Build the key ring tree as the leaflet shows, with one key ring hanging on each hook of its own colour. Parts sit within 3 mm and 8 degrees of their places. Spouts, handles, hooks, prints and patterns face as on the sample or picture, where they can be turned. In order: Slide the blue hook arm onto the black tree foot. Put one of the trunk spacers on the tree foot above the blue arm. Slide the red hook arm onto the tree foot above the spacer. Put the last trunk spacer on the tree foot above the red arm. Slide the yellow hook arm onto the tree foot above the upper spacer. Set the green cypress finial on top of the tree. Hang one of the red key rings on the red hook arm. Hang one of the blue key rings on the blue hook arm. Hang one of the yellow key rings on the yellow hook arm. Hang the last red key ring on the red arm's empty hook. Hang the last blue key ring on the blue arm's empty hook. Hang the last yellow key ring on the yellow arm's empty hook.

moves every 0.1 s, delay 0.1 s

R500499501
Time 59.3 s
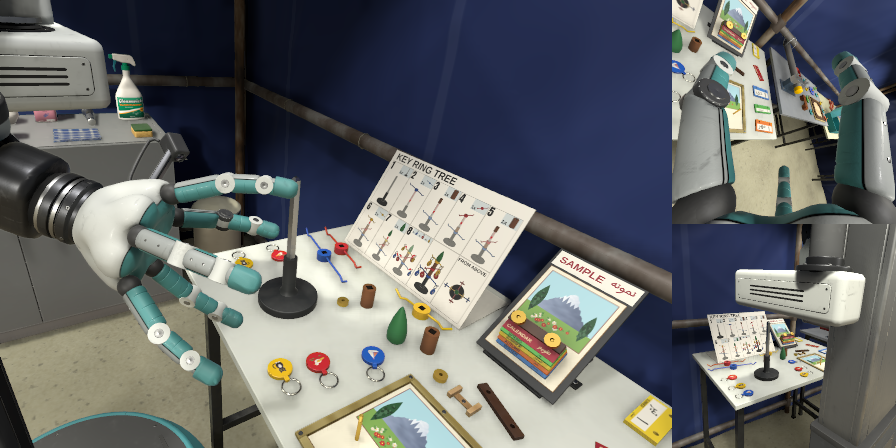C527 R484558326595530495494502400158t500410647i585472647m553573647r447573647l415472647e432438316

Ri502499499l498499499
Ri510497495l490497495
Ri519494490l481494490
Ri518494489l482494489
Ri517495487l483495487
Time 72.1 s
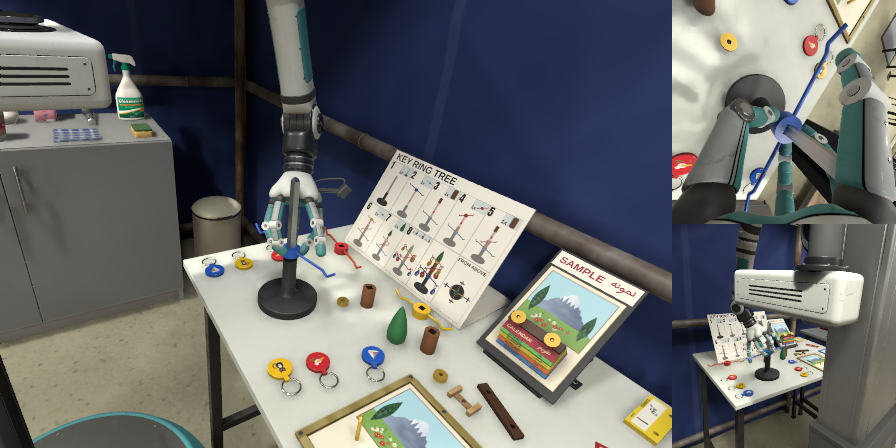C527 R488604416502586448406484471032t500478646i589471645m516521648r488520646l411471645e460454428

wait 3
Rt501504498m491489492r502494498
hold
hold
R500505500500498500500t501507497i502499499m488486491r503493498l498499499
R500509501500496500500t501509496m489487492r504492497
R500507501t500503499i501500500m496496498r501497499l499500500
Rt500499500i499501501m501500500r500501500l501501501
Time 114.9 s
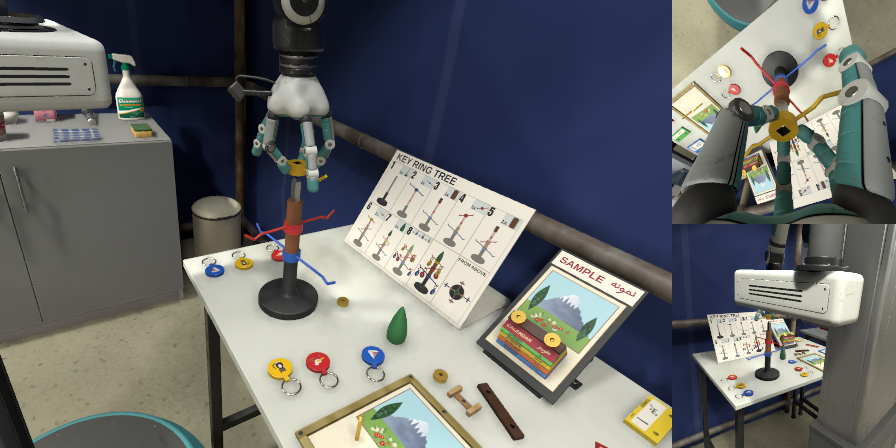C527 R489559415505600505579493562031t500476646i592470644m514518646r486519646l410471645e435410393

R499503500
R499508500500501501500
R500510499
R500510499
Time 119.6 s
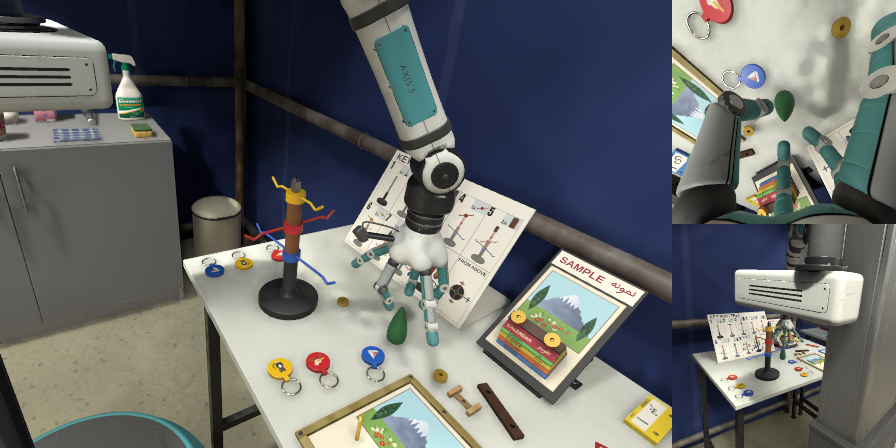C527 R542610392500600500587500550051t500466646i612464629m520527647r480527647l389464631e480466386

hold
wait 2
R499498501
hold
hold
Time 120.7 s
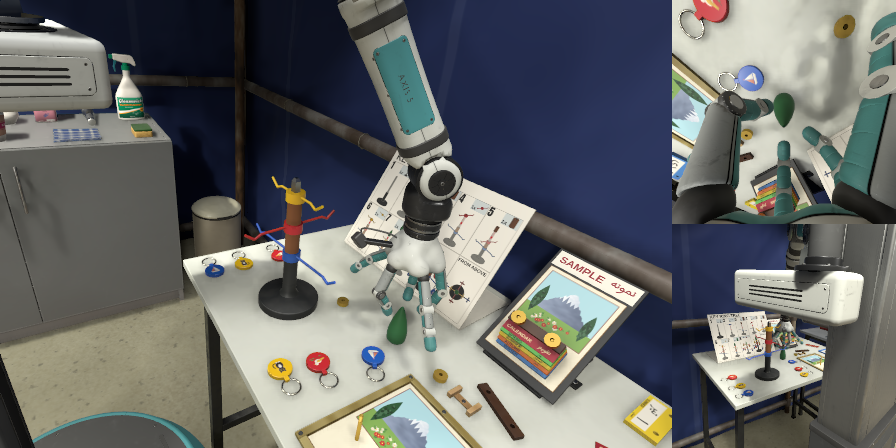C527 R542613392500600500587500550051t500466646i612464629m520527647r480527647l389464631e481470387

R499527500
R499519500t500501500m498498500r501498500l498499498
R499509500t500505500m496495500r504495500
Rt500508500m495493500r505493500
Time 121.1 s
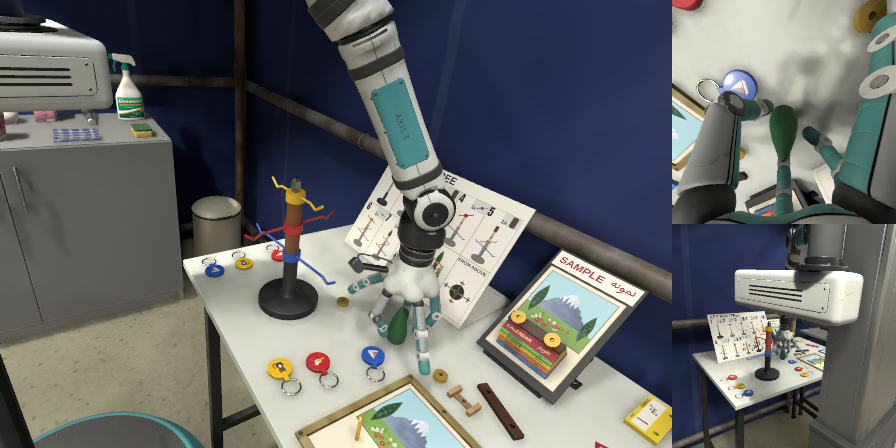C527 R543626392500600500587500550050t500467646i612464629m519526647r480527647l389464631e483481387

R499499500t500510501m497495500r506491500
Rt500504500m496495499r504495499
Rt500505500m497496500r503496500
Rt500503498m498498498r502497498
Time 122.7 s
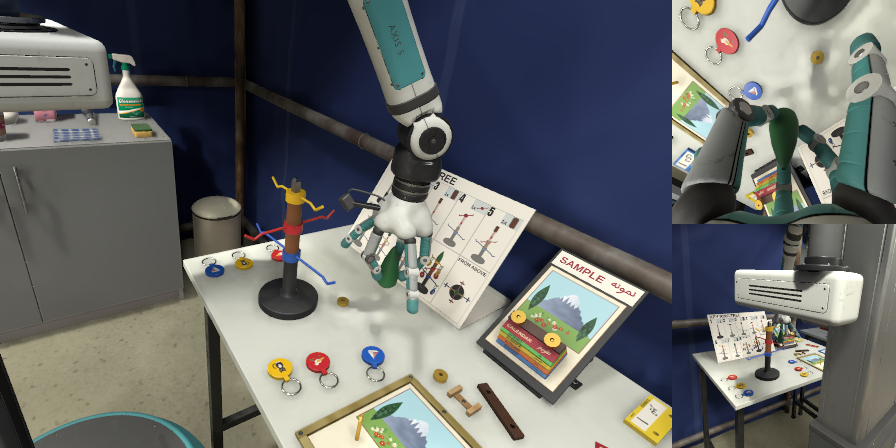C527 R533596398495600499587505550032t500476647i600468639m514520646r486519647l395466636e476455390

R472452515499500503500i495501503
R470453515i496501502
R467456515t500505498i498501501
R464458515i499501501l502501501
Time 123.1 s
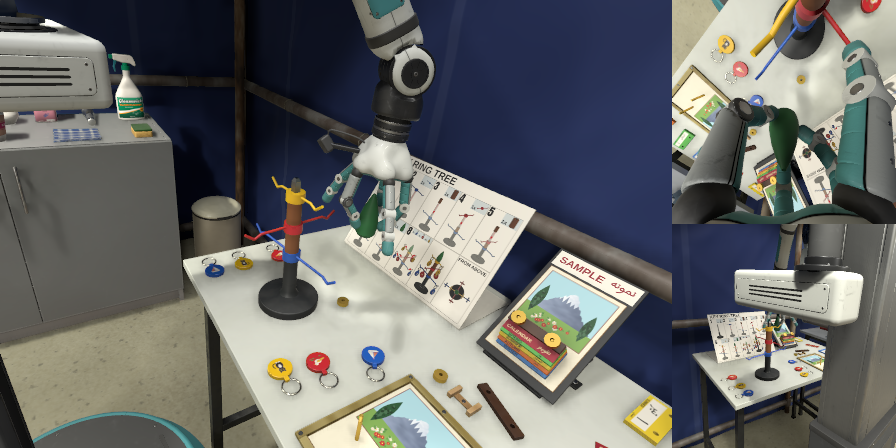C527 R522578404492600498586508550032t500476646i595469642m514520646r486519647l398467639e465435393

R460461515500500499500
R457466515500500497500
R455472514501500496500l503501502
R456479512501499496500
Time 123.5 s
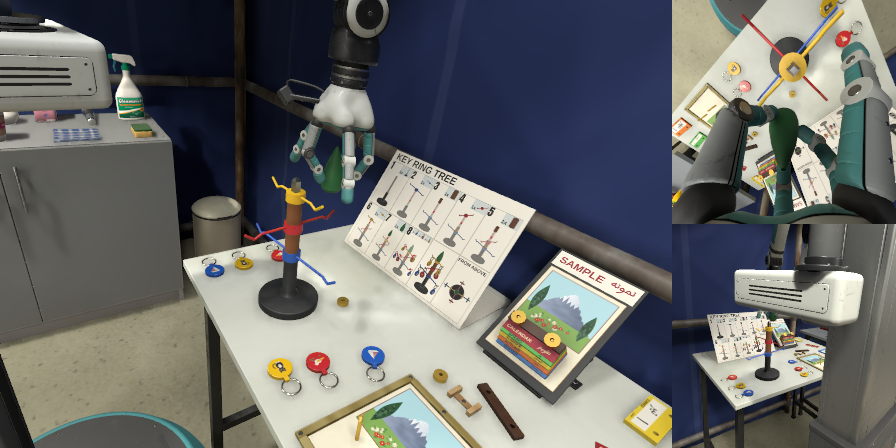C527 R502560411496600498587505550032t500476646i594470643m514519646r486519647l401468640e447418394

R465489508501499497500
R476496505501499498500
R488499502t500505498i501499499m498497499r502496498l501500500
Rt500504498i502499498l499500499
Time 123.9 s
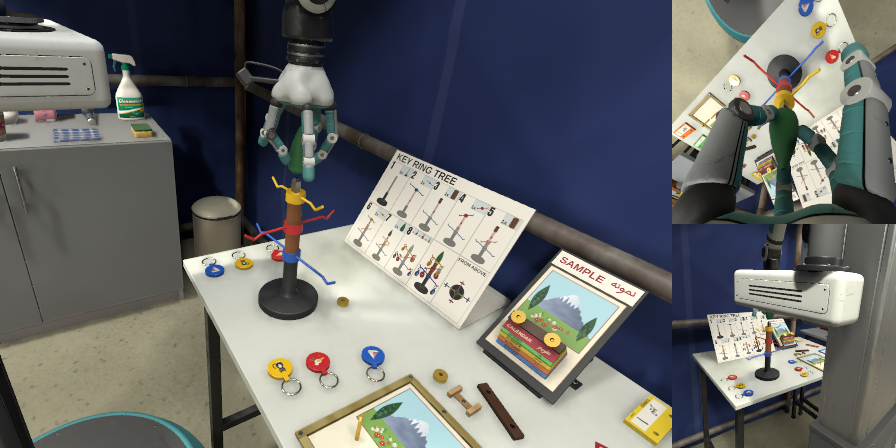C527 R489556415501600500586500551032t500476646i594470643m514519646r486519647l403469642e434410394

Ri503499498r502497498
Ri504499498
Ri503499498l498499499
hold
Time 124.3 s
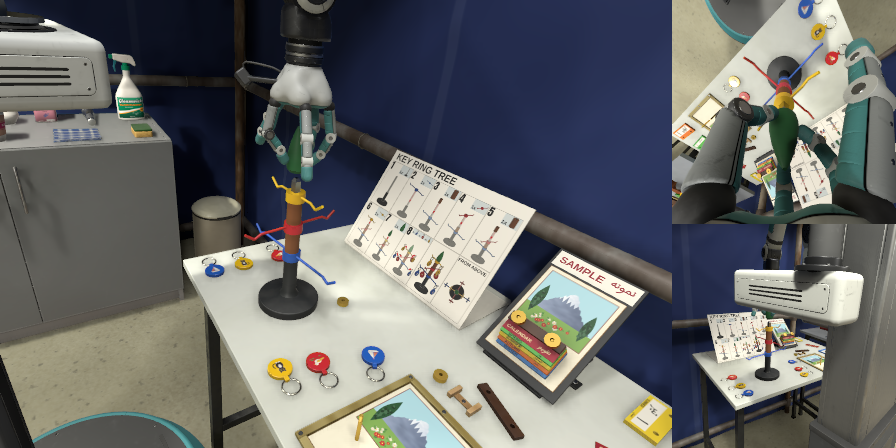C527 R488556415500600500586500551032t500476646i598468641m514520647r486519646l403469641e433410394

R500500499
R500500498
hold
hold
hold
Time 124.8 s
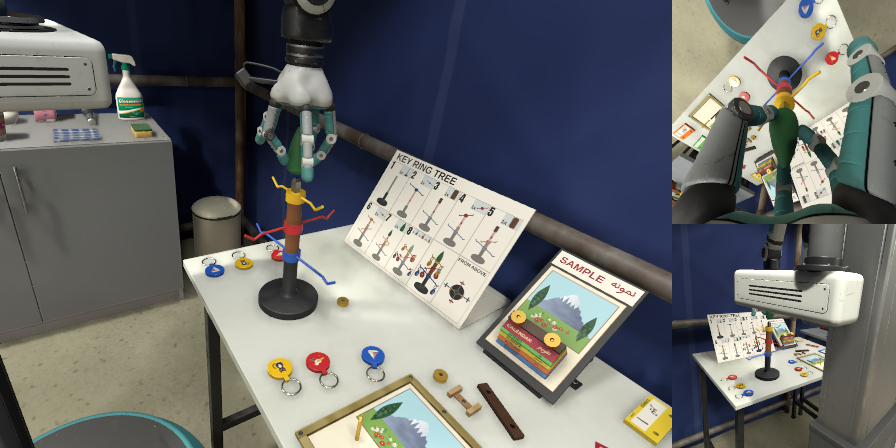C527 R489556415500600500586500551032t500476646i598468640m514520647r486519646l401468640e434410394

R499505499501500500500
R500511499
R500511499501500501500
R500508499
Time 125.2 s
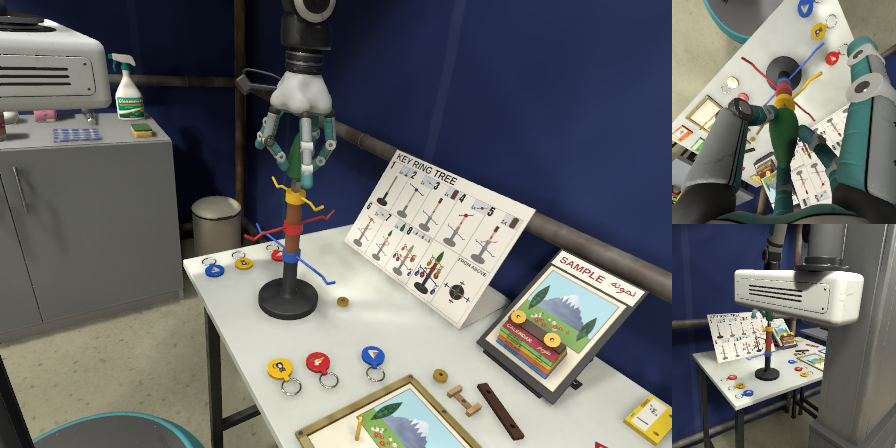C527 R489559415500600501586500551032t500476646i598468640m514520647r486519646l401468640e436411395

R499504499
hold
hold
hold
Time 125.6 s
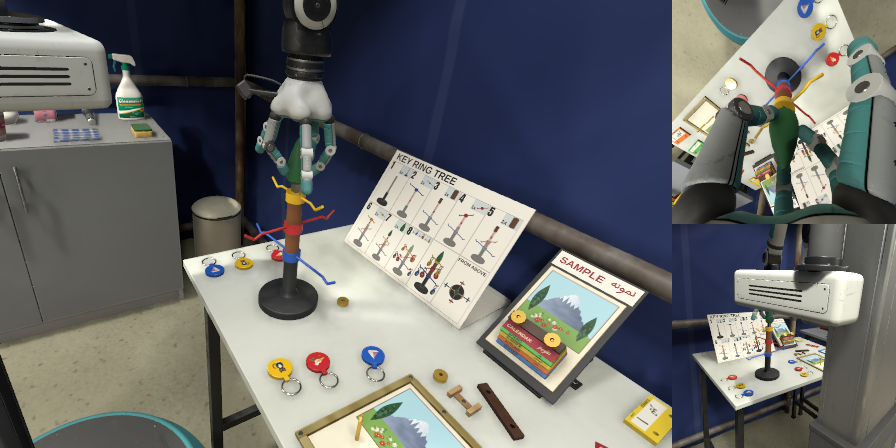C527 R489561415499600501586500551032t500476646i598468640m514520647r486519646l401468640e438412395

R499500499500494499500
R499500499500488499500
R499499499500486499500
R499499499500487499500
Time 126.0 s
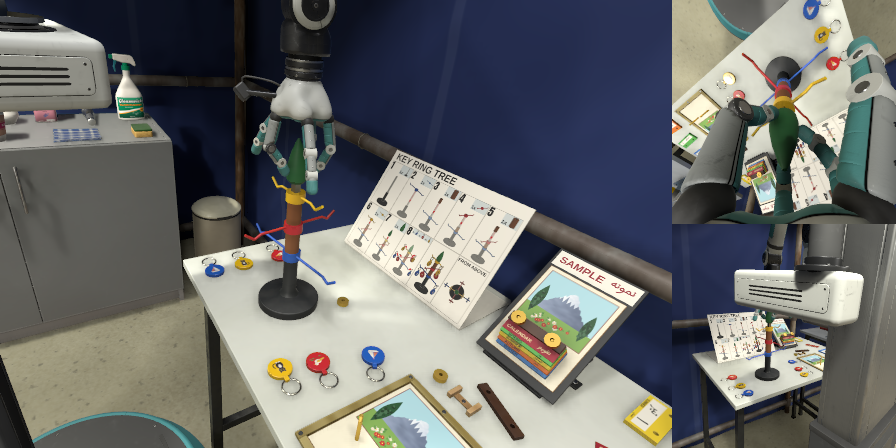C527 R489561415500600501581499558032t500476646i598468640m514520647r485519646l401468640e437412395

R499499499500492499500
Rr504497499
Rt500505498i499500501m500495498r505497498l501500500
Ri498501501r506496498l502501501
Rt500508497m498493497r507495497
R500499499500504500500t500516492i499500500m493487493r512488493
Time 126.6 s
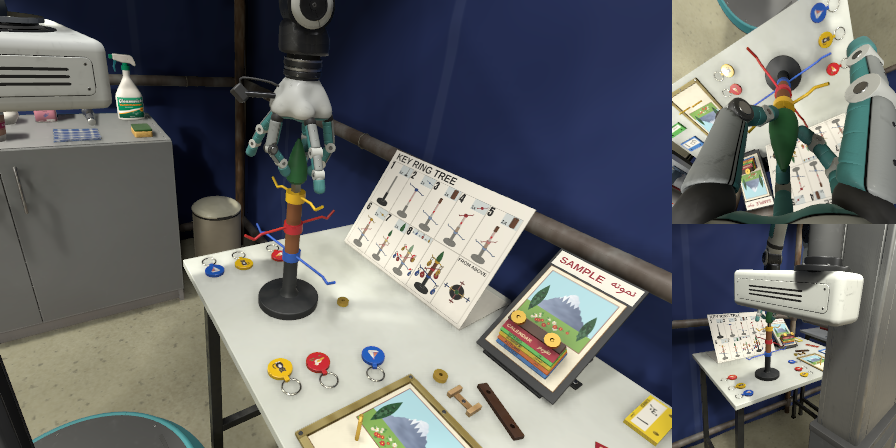C527 R489561415501600501574499568032t500476646i598468641m513520646r484519647l402468641e437412395

R500499499499507501500t500525485i499500501m488480487r517482486l502500501
R500502499t500526483i497501502m487479486r517480485l504501502
R499506499500501500500i495502503m486480486l505502503
R499509499i495502503l505502503
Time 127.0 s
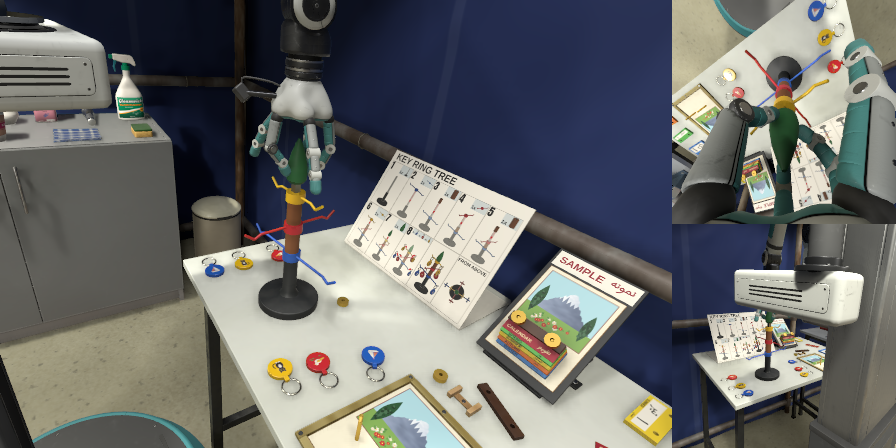C527 R489561415500600500578500563029t500478646i596469641m514518646r486518646l403469641e438412395

R499512499t499525485i496501502l504501502
R499512500l503501501
R499512500
hold
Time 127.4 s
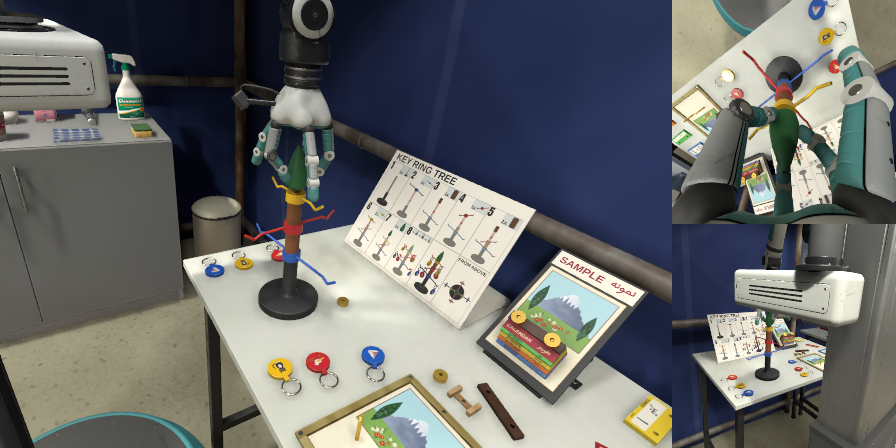C527 R489564415501600500578500563029t500478645i591471644m514518646r486518646l410471645e440414396

R499504499
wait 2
Rt500513493m492490494r509490494
Rt500501500m500499500r500499500
Rt500499500m500501500r500501500
R499503499
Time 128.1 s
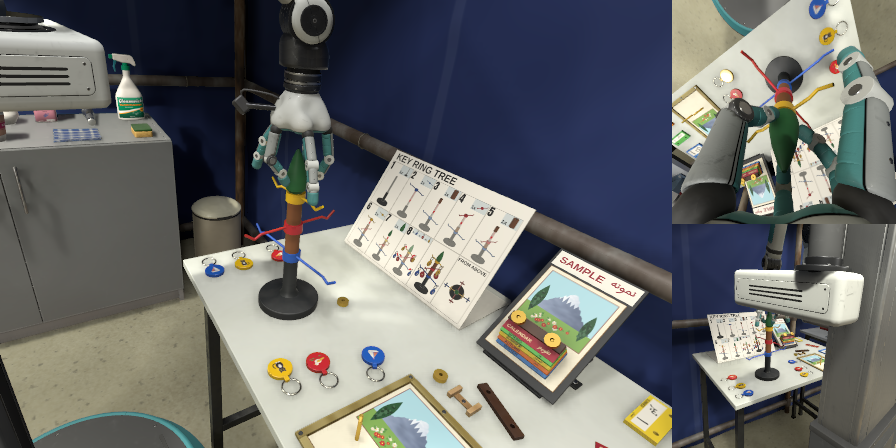C527 R489566415501600500578499563031t500477646i590471645m514519646r486518646l410471645e441415397

Rt500500499m500501500r500501500
Rt500499500m501501500
Rt500495500i501500499m503504500r497504500l499500499
Rt500492501i512496493m505506500r495507500l489496494
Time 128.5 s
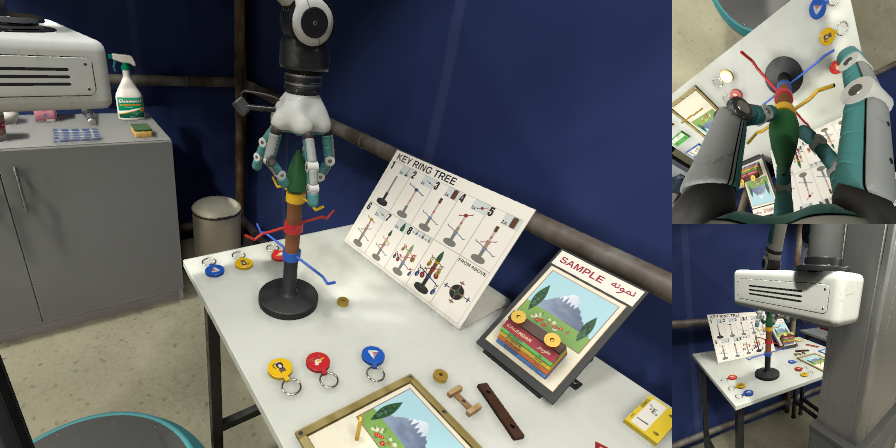C527 R489566415500600500578500563034t500475646i590471645m515520646r485520647l410471645e442415397

Ri513496492m503505501r496506500l484495490
Ri513496492
Rt500499500i511497492m500501500r500501500l490497493
Ri509497493l494498495
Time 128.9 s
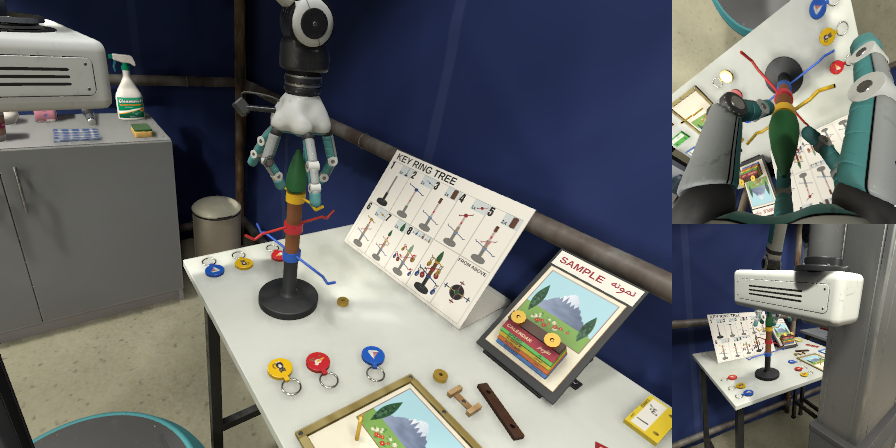C527 R489567415500600500578500563048t500468647i601467638m519525647r481526647l399467638e442415397

Ri507498494l495498496
Rl496498497
R499498499i502499498l496499497
hold
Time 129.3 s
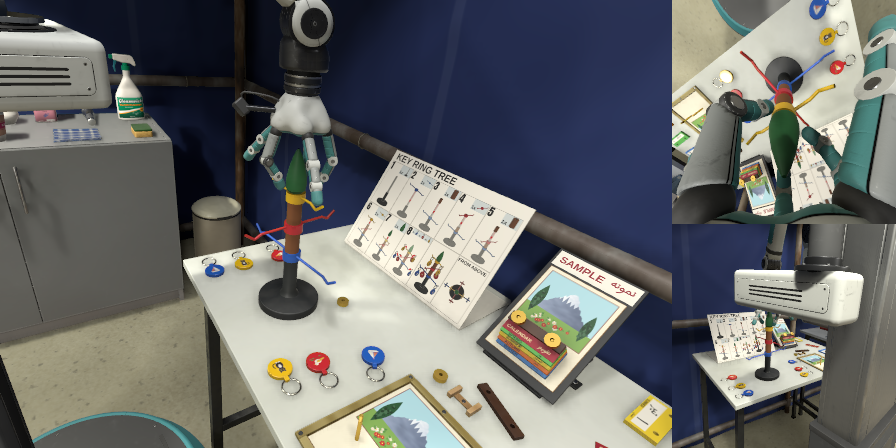C527 R489567415500600500578500563049t500467646i612464630m519526646r481526647l390464631e442415397

Rl499500499
R500499499
R500494499
R499486499
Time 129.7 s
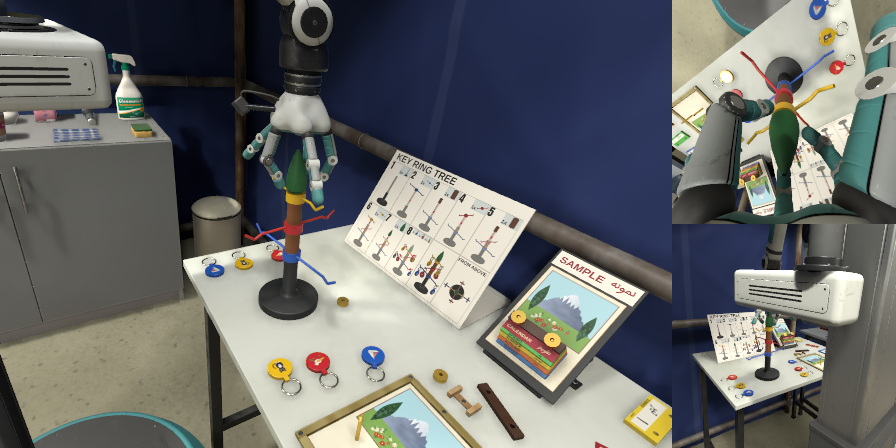C527 R489566415500600500578500563049t500467646i612463629m519526646r481526647l388464629e441415397

R499475499
R499464499
R500461499
R500467499
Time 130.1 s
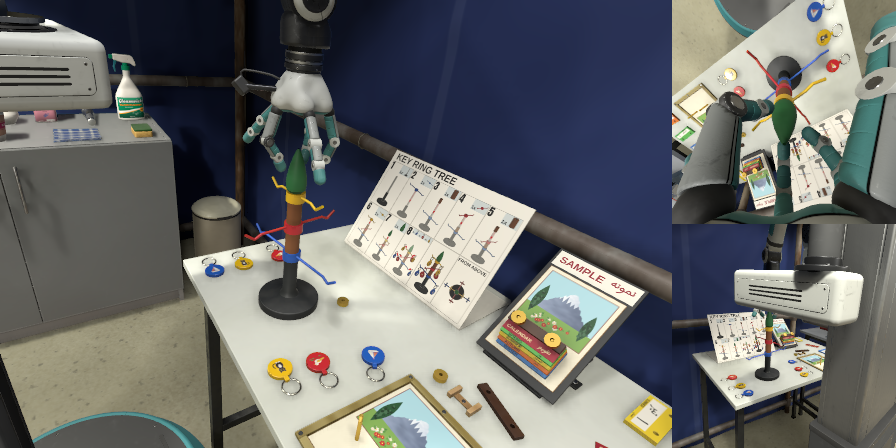C527 R489556415501600500578499563049t500467646i612463629m519526646r481526647l387464629e433410394

R500479500
hold
R500498499
hold
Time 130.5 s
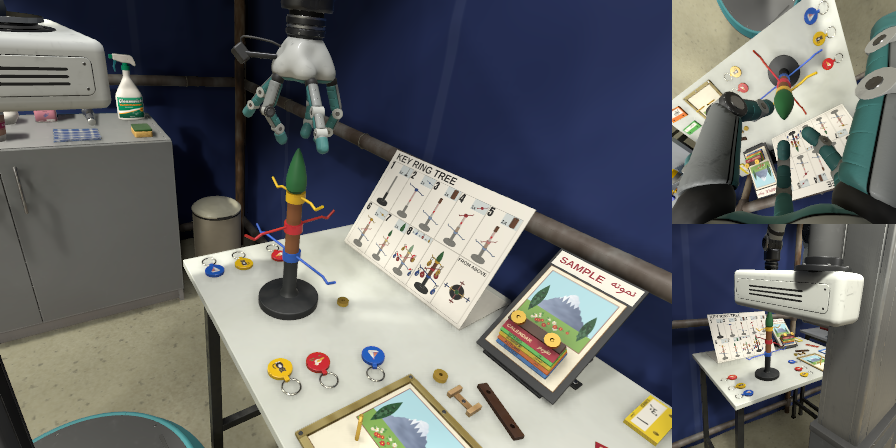C527 R488546415500600500578500563049t500467646i612463629m519526646r481526647l387464629e426406391

hold
Rt500497501m502503501r499502501
Rt500484505m510514505r491513505
Rt500467505m522530505r480527504
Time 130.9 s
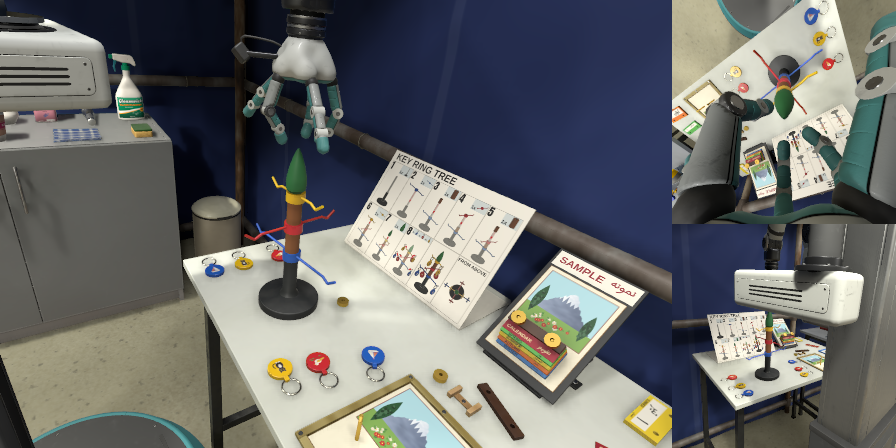C527 R489546415500600500578500563052t500465647i612463629m520527647r480527647l387464629e426406391

Rt500454500m526536501r472538500
Rt500461495m524533495r477532496
Rt500477495r485521495
Rt500490497
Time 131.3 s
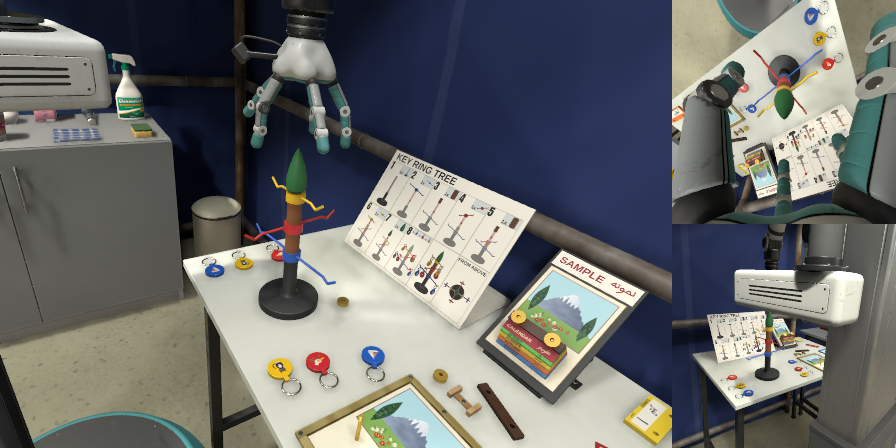C527 R489546415500600500578500563150t500416648i612463629m549567649r452566649l387464629e426406391

hold
Rr499502499
hold
R502494499501501499500t500509500m498497500r502498500
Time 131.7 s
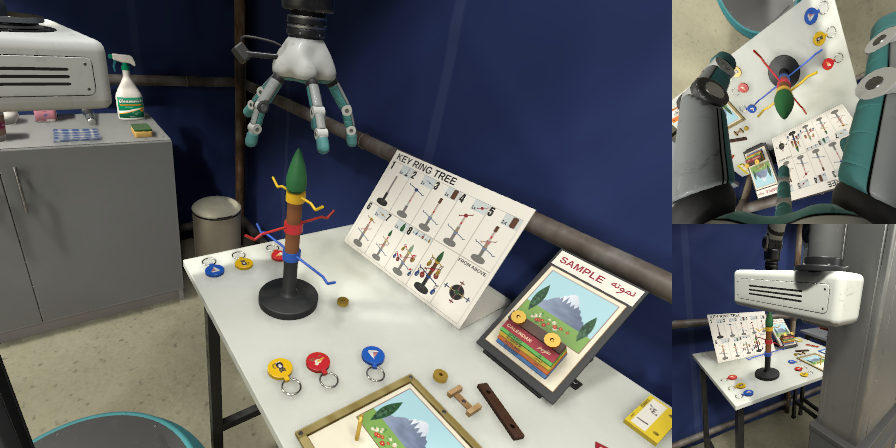C527 R489546415500600500578500563158t500410647i612463629m553573647r447572647l387464629e426406391

R507484498501502497500t500513500m496494500r504494500
R514477497501502497500t500512500m494492500r505492500
R522476497501502498500t500508500m494492500r506492500
R529480500500502501500t500506500m494492500r506492500
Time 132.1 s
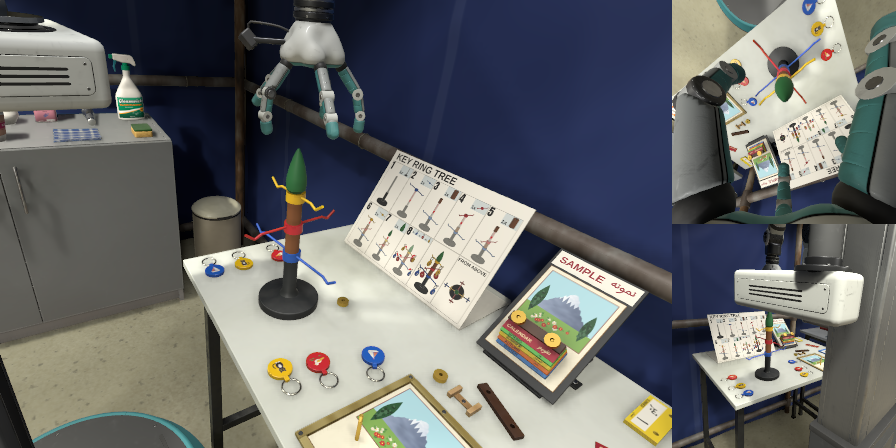C527 R492540414504600501579496561145t500422647i612463629m548566647r452566647l387464629e423405389

R534485504499502503500t500504500m494492500r506492500
R535492508498502505500t500504500m494491500r506491500
R534500512498501506500t500505500m494491500r506491500
R531507516498500507500t500506500m493491500r507491500
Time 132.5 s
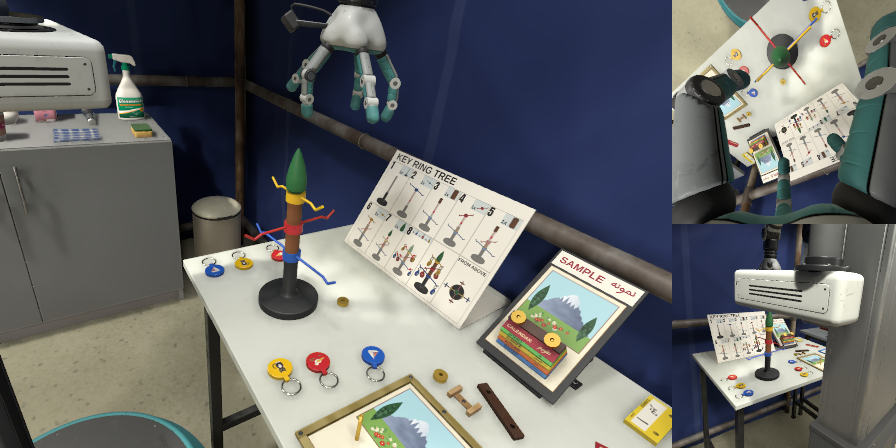C527 R508534417498600499581502558121t500430647i612463629m540555647r460555647l387464629e431408391

R527513520497499508500t500507500m493491500r507491500
R522519523497499508500t500507500m493491500r507491500
R517525525497499507500t500508500m493491500r507491500
R513528526497499505500t500508500m493491500r507491500
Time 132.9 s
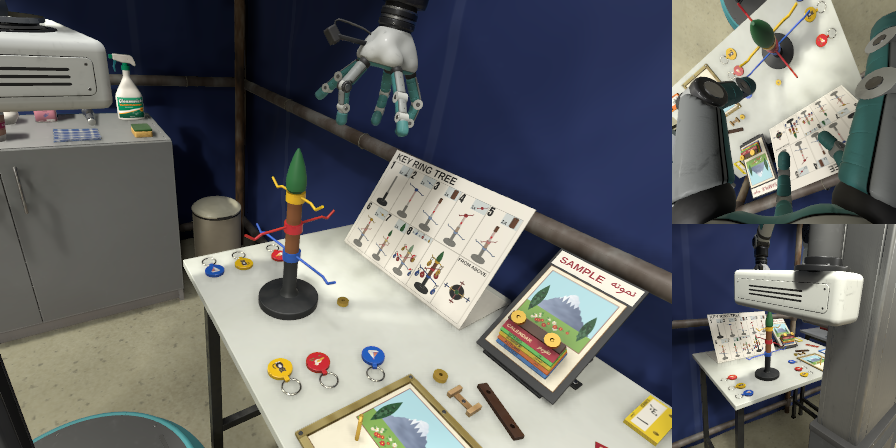C527 R519541427486599495580515559097t500438647i612463629m532544647r468544647l387464629e448420399

R509531526498500504500t500508500m493491496r507491496
R504533526498500504500t500509500m493490492r507491492
R501535526498500503500t500510500m494491489r506491489
R498536526498500502500t500510497m497496494r503496494
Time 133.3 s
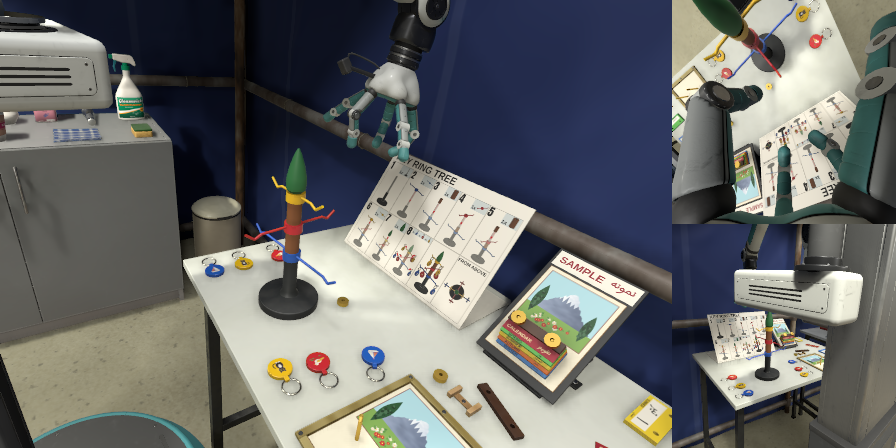C527 R523555439478597490578523558070t500449647i612463629m522531641r477532641l387464629e459435408

R495536524498501501500t500510493m498497494r502496494
R492537523498501499500t500511490m499498497
R490537522499502498500t500506495
R487537521499503498500t500505495
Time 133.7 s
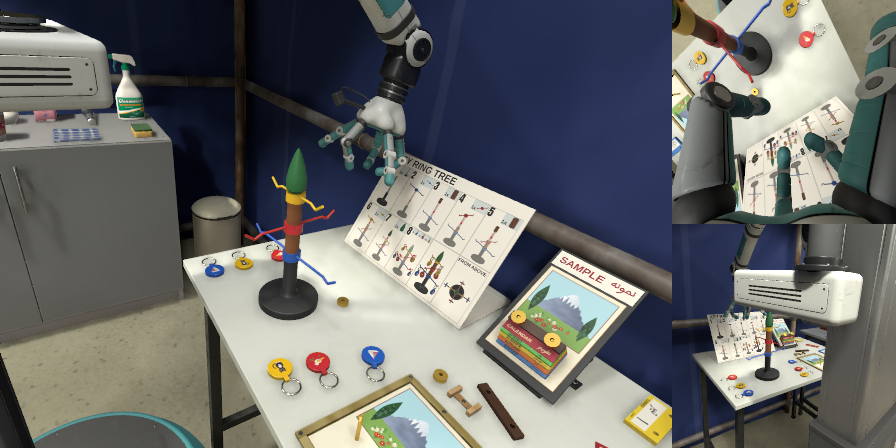C527 R521570448477596487578526557054t500462640i612463629m520527634r480527634l387464629e464448417

R485537520500503497500t500503498m499499500r501499500
R484537518500504496500t500504499i497501503m497496498r503497498l503501503
R481537516500505496500t500500499i501500500m500500499r500500501l500499500
R479536513501505496500t500500498m501501500r499501501l499500499
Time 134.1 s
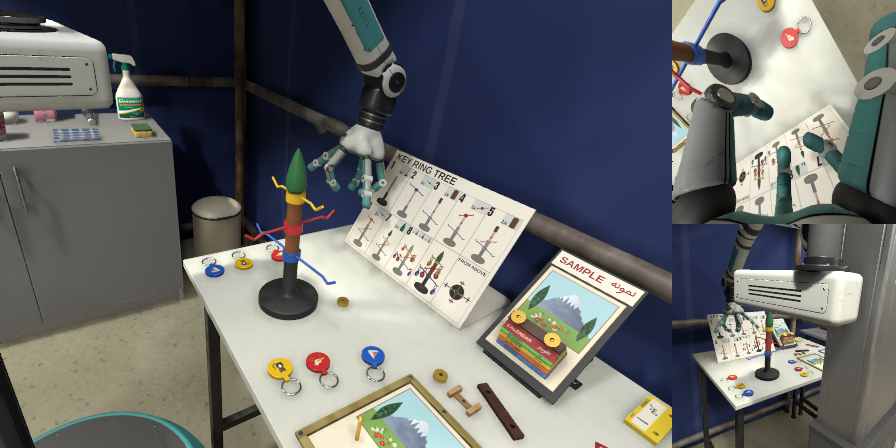C527 R514589459480597487582524551046t500468636i612464630m518525633r482525633l388464630e464457425

R477535511501506495500
R475534509501507494500
R473533506502508494500
R472530502503509494500
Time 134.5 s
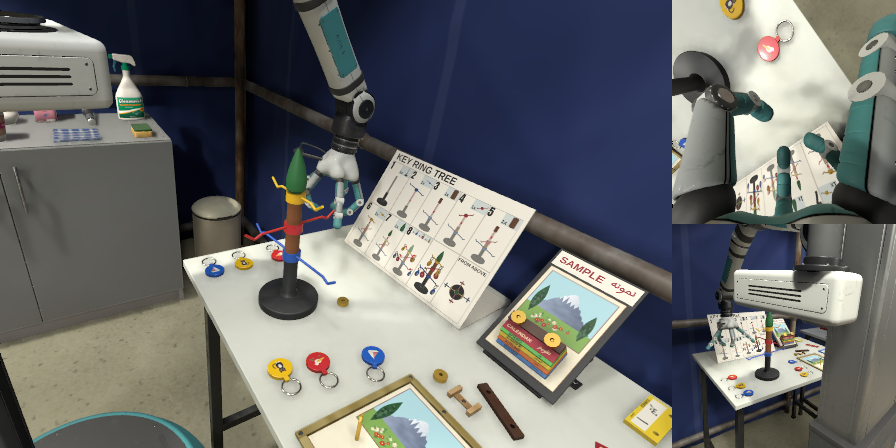C527 R504606464487599489589516543049t500467634i612464630m519526633r481526634l387464629e462463431

R470528498503511494500
R470526494503512494500
R471524491503512495500
R472521488503512495500
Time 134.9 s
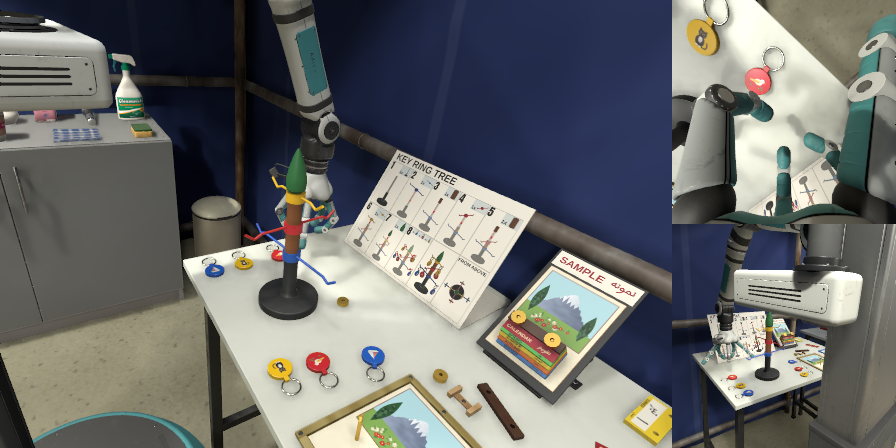C527 R491618463494600495596507528049t500467634i611464631m519526633r481526634l387464629e460465435

R473518485503513496500
R477516484503512497500
R484516486502509498500
R491513491501506499500
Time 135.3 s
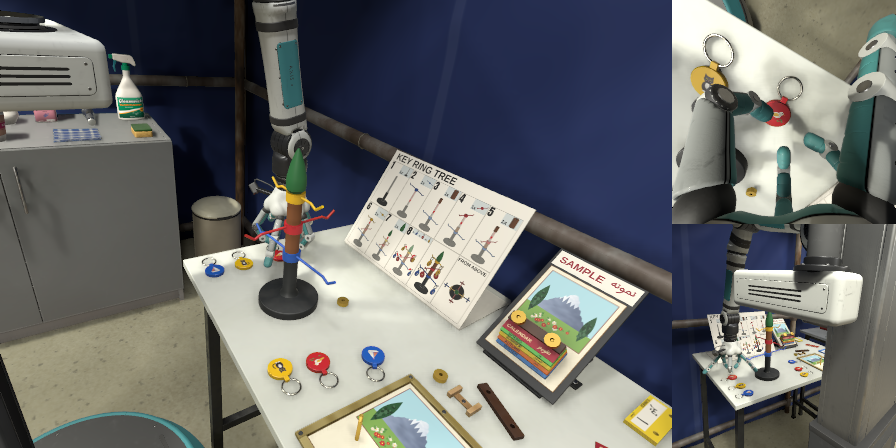C527 R480627457500600500600500510049t500467634i611464631m519526633r481526634l387464629e459466437

hold
R499500498
hold
R500499499
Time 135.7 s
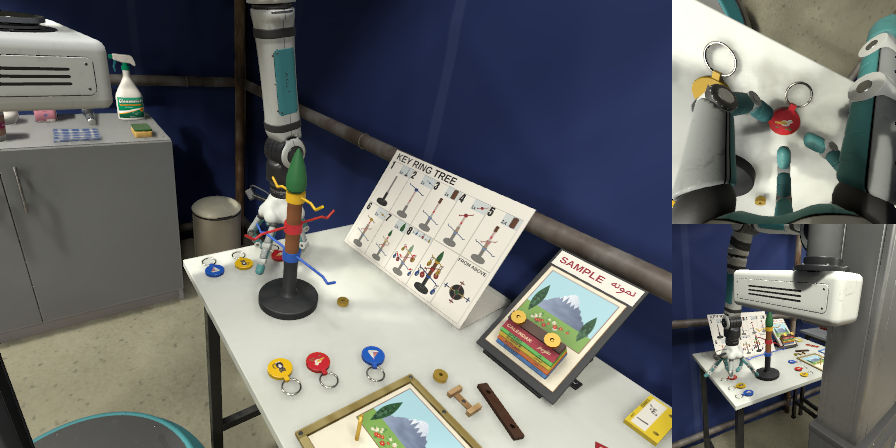C527 R479630455500600500600500506049t500467634i611464631m519526633r481526634l387464629e459468437

R501503500
R500511499
R499515499
R500513499
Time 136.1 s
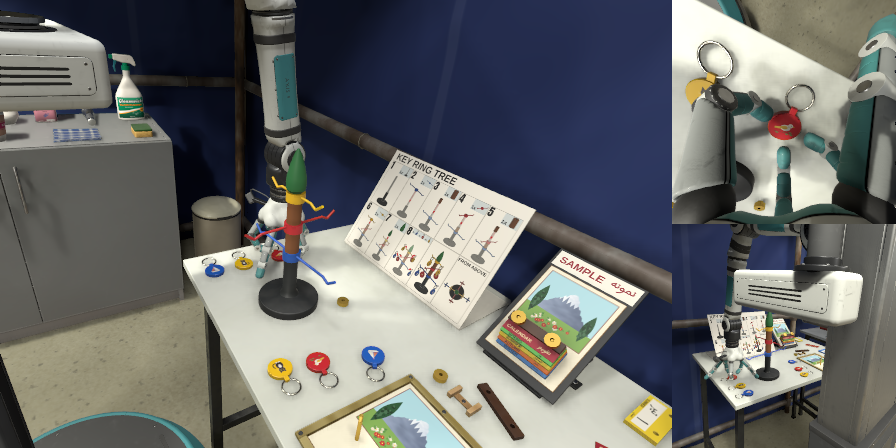C527 R479632456500600500600500506049t500467634i611464631m519526633r481526634l387464629e459471438

R500508499t500503499m498497500r502498499
R500504499t500504499m497496499r503496499
Rt500504500
Rm497496500r503496500
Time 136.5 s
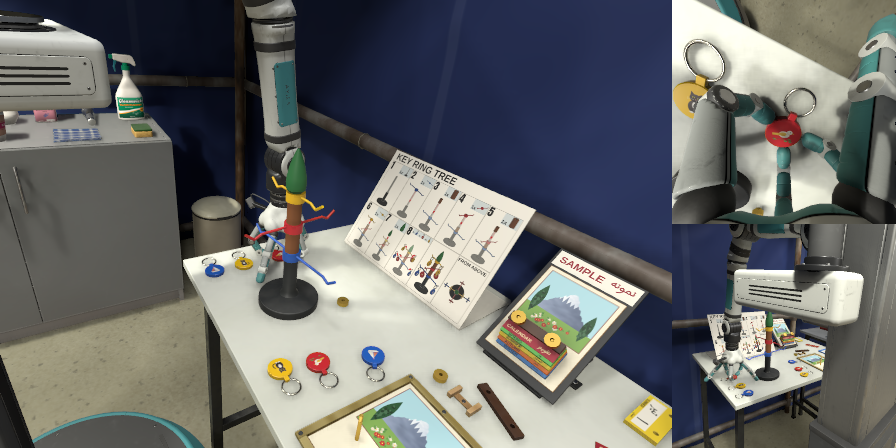C527 R479635456500600500600500506042t500471632i611464631m517523632r482524632l387464629e460474438

Rm497497501r503497501
Rt500496501m499499501r500501501
Rt500504499i500500499m499499499r501499499l502500502
Rt500509496i498501502m497497497r503497497l505501504
Rt500511495i495501504m496495496r505494496l506502505
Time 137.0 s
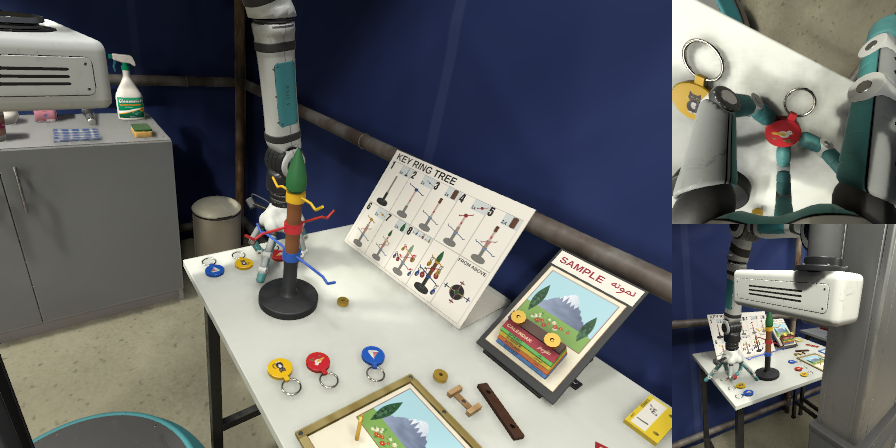C527 R479635456500600500600500506039t500471632i611464631m516521632r484521632l387464629e460474438

Rt500509496i494502505l506502505
R499499498i494502505m496494497l506502505
R499494498i494502505
R500487499500498500500l506502505
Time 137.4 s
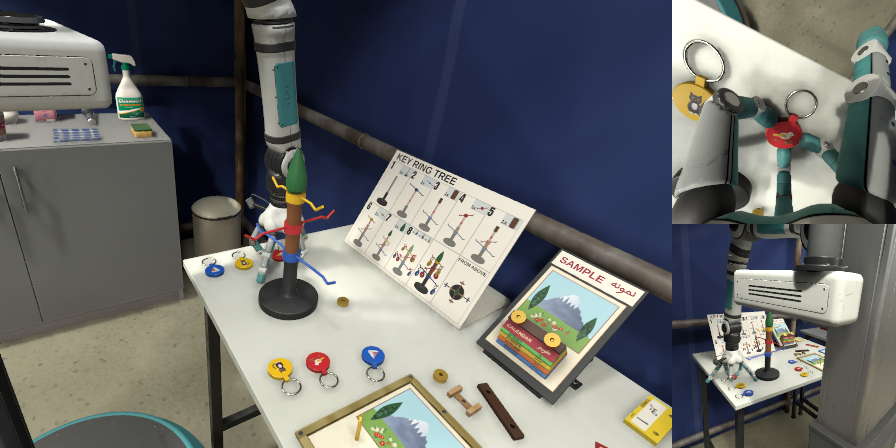C527 R479635456500600500600500506037t500475631i604466637m516521631r484522631l392465633e460474438

R501481501500495501500l506502504
R503479502498489503500l506502504
R507480503497482505500l507502504
R511482504496476506500m495494496l507502504
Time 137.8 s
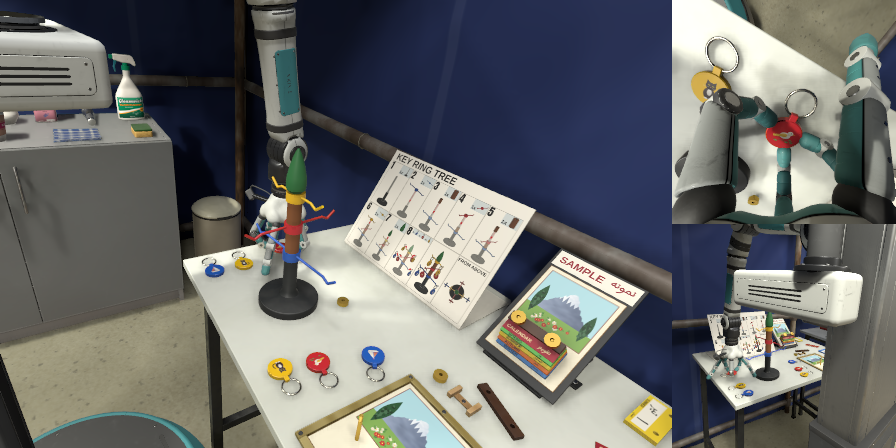C527 R479628456498600498599502515037t500475632i600467640m516521631r484522631l399468639e459468437

R515481504496474507500l507502504
R517479502496474508500l506502503
R519478500497473508500l505502503
R520477499498473509500
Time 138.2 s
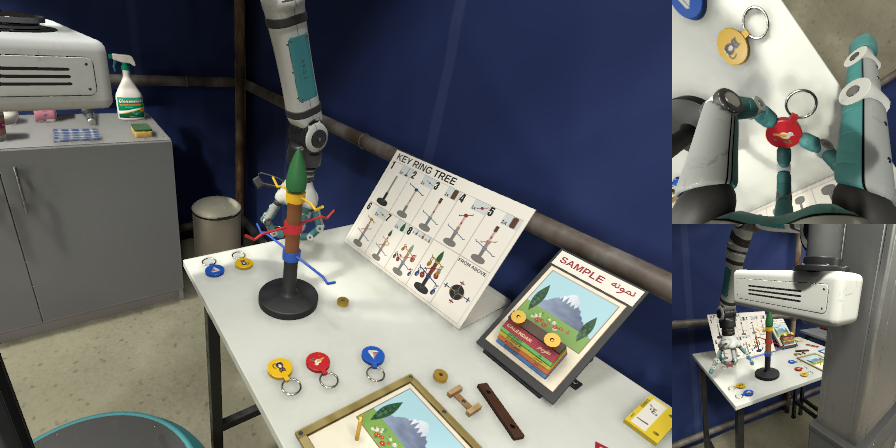C527 R485620458490599490585514551037t500475632i600467640m515522631r484522631l407470643e459465436

R522476498498474509500
R523476496498475509500
R524475494499475510500
R525475491500475511500
